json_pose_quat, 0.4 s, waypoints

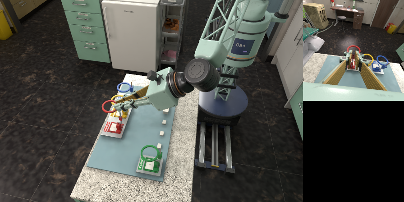R 970 -576 190, 0 -82 -57, -100 0 0, 13. Base. Camera 1478 -346 788, -67 -14 -73, -21 98 0
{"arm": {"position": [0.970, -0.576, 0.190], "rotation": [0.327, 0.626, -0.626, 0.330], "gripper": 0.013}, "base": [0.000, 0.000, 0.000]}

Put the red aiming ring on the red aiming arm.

{"arm": {"position": [0.970, -0.576, 0.184], "rotation": [0.328, 0.626, -0.626, 0.330], "gripper": 0.000}, "base": [0.001, 0.000, 0.000]}
